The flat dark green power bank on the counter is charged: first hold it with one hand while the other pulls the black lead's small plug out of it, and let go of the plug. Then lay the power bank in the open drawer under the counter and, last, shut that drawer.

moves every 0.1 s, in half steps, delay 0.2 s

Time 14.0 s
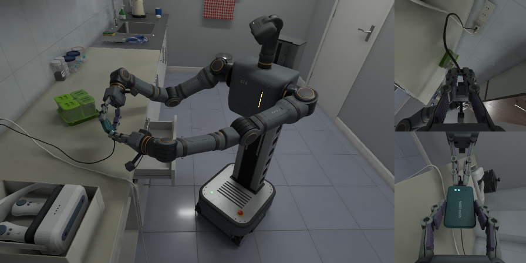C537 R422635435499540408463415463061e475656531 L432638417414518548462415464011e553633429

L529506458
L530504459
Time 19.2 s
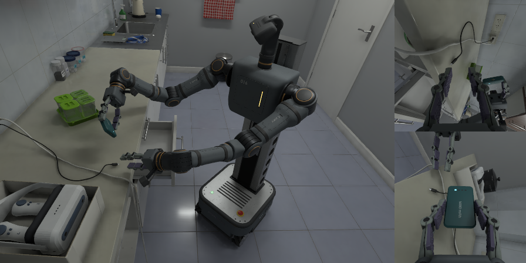C537 R422635435498540408463415463061e475656531 L445657405416540536457410499036e559650431

R504490502e500492497 L504490502e499488499
R504476502e500480497 L504476502e499474499
R504458502e500462497 L504458502e499458499
R504440502e499448493 L504442502e497444497
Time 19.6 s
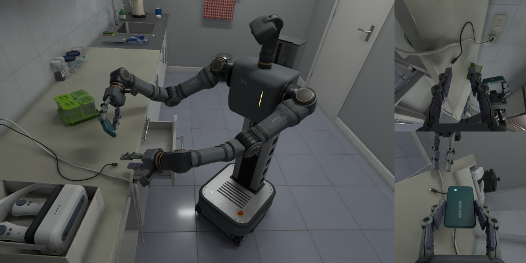C537 R422634435498540408463415463061e475656531 L445656405416540536457410499036e559650431

R504430502e498440491 L504430502e497436497
R503432500e498440491 L504432502e497436497
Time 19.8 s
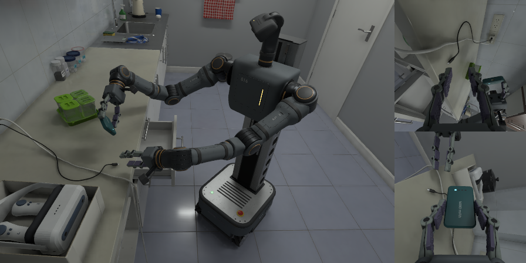C537 R422632436498540408463415463061e475654532 L445654405416540536457410499036e559648431

R503438500e499444493 L504438502e497438497
R503444500e500446494 L503444500e499440496
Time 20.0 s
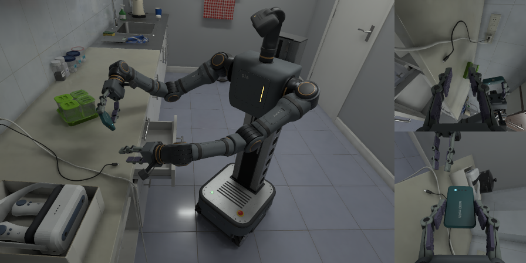C537 R422625436498540408463415463061e475649531 L445647405416540536457410499036e559643431

R503446500e502448496 L503446500e499442496
R503444500e500448494 L504444502e499442496
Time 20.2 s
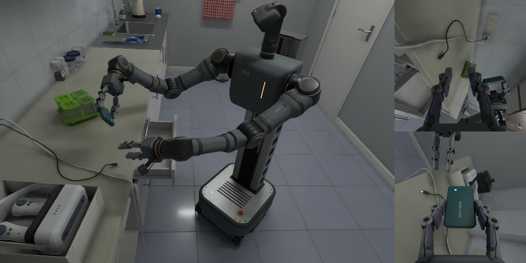C537 R422620436498540409463415463061e474644531 L445642405416540536457410499036e559638431

R503446500e502448496 L506446500e500444497
R504442502e502446496 L506444500e499442499
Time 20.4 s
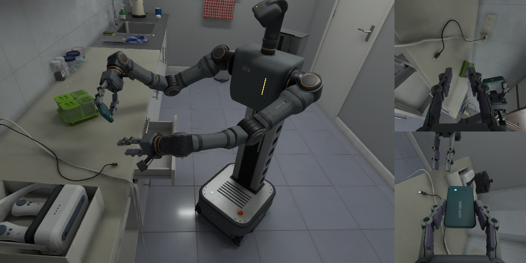C537 R422616436498540409463415463061e474640531 L445638405416540536457410499036e559634431

R504444502e502446496 L504444502e500440497
R504450502e501448499 L504452502e500442497
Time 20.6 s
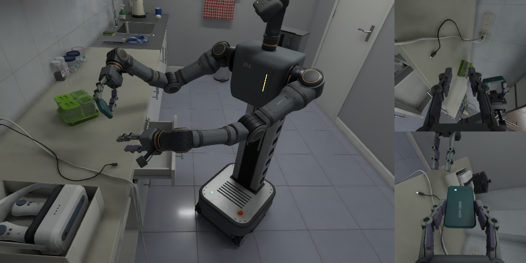C537 R421612435498540408463415463061e474636531 L445634405416540536457410499036e559630431

R504466502e504460499 L504466502e500452497
hold
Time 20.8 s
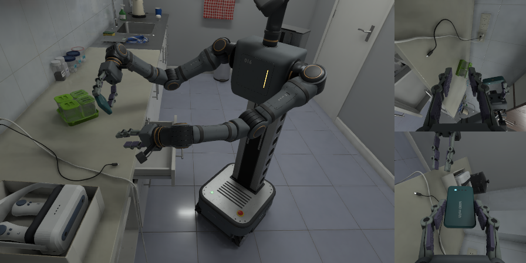C537 R422609436498540408463415463061e474631531 L445631405416540536457410499036e559625431

R503492500
hold
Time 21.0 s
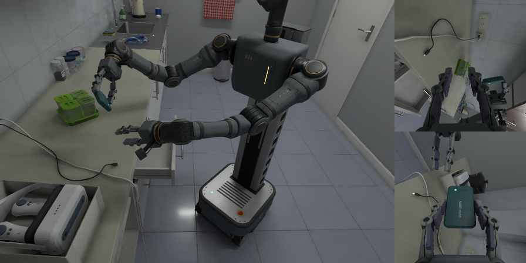C537 R422605436498540409463415463061e475627531 L445627405416540536457410499036e559621431

hold
hold
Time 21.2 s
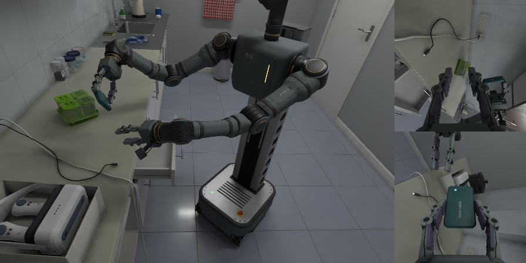C537 R422605436498540408463415463061e475626532 L445627405416540536456410499036e559620431

R506494500
R506496503
R504502507499506499500
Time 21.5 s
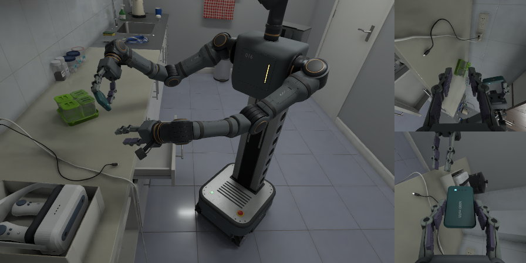C537 R421605435498540408463415463061e475626532 L445627405416540536456410499036e559620431

R506512516500512497500
R520530531500522492500
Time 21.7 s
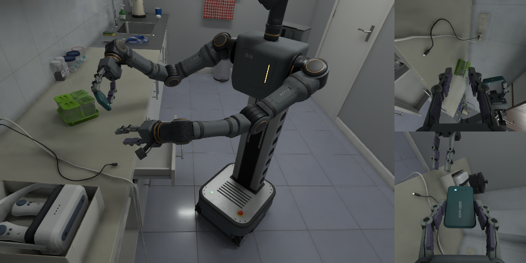C537 R422605436498540408463415463061e475626532 L445627405416540536457410499036e559620431

R540544542501528489500
R574554544498528483500
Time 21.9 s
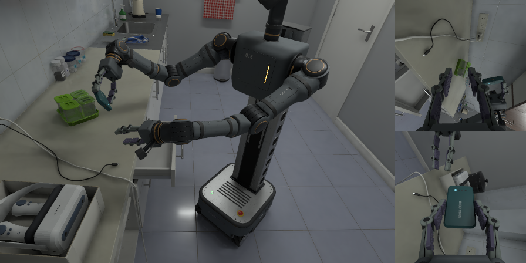C537 R422606436496540409461415464061e475627534 L445627405416540536457410499036e559620431

R604558538497524481500
R626560526496514477500
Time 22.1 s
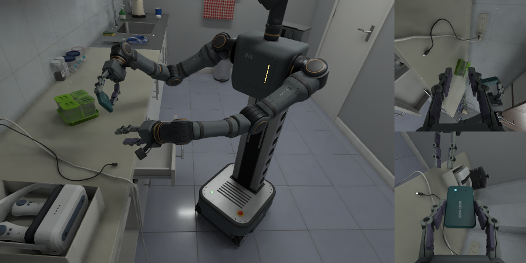C537 R423609439490541409456416467061e477629541 L445627405416540536456410499036e559620431

R636562517496504471500
R637566514497498467500
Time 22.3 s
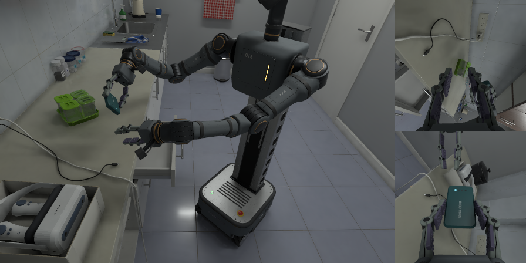C537 R430614443484540410450418472061e480631552 L445627405416540536457410499036e559620431

R631574514496494463500
R619586519498494456500
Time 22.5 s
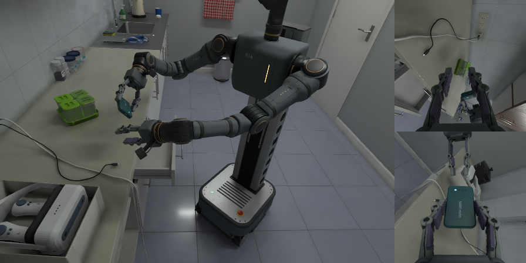C537 R441619444484540410444421475061e483630562 L445627405416540536457410499036e559620431

R605598524498498450500
R576612534501502448500
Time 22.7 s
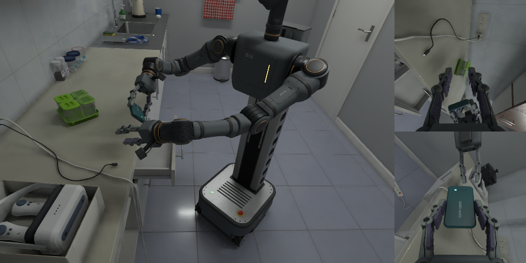C537 R452625445489541409437427475061e485628569 L445627405416540536457410499036e559620431

R549624542501508448500
R521632551504514451500
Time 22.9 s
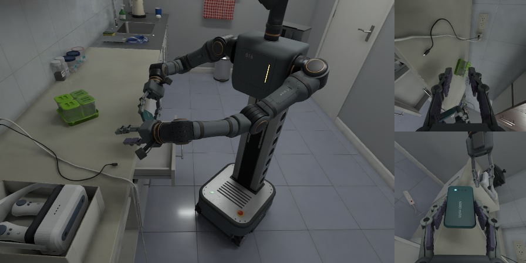C537 R461633447495541409428436475061e488627574 L445627405416540536457410499036e559620431

R506634557505520452500
R497632565507524456500
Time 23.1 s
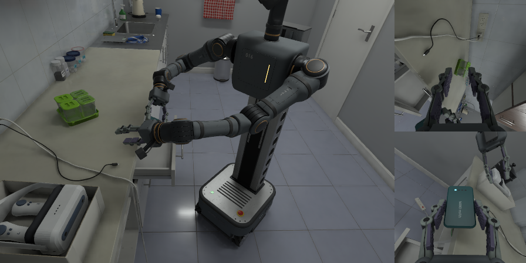C537 R465640449499541409421444476061e491627578 L445627405416540536457410499036e559620431

R496630571508528461500
R497626578509528465500
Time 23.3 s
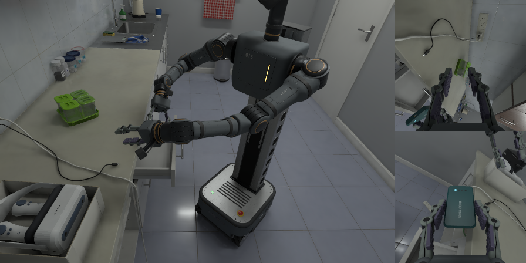C537 R466651453501542409413456479061e495627582 L445627405416540536457410499036e559620431

R499622582510530467500
R500618589513530470500
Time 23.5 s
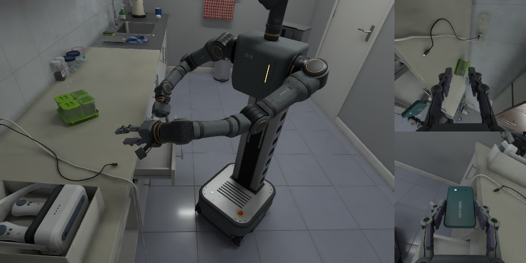C537 R466664459500543410406470486061e498627584 L445627405416540536457410499036e559620431

R501616594514530471500
R499612598515530475500
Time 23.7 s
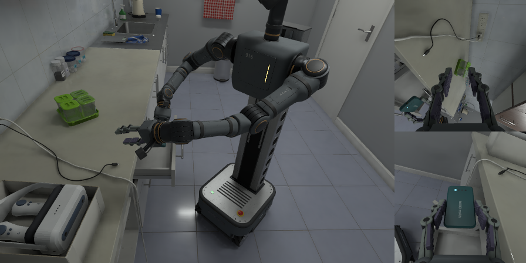C537 R465675465497546411402480493061e501627587 L445627405416540536457410499036e559620431

R495612596514530479500
R483616580512524486500
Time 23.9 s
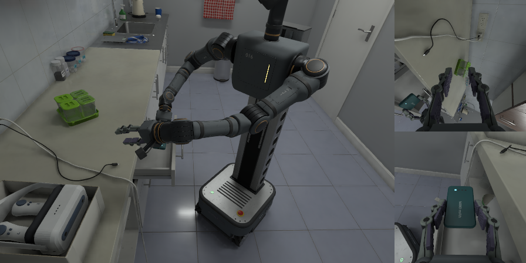C537 R465684473493549413401488501061e504626589 L445627405416540536457410499036e559620431

R470622559510518491500
R460626533
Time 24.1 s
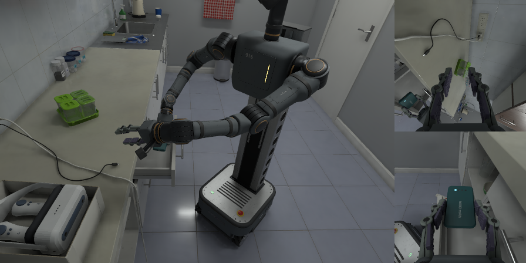C537 R465691478491552415400494507061e507626591 L445627405416540536457410499036e559620431

R457628515
R462620502
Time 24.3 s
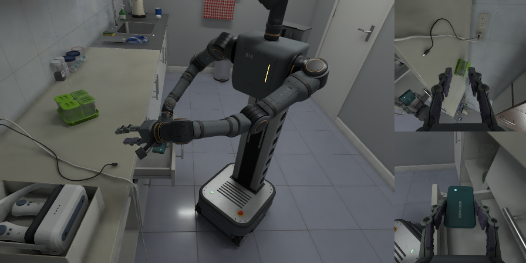C537 R463704486486556418401498515061e512632590 L445627405416540536457410499036e559620431

R472606496501500499500
R485582495
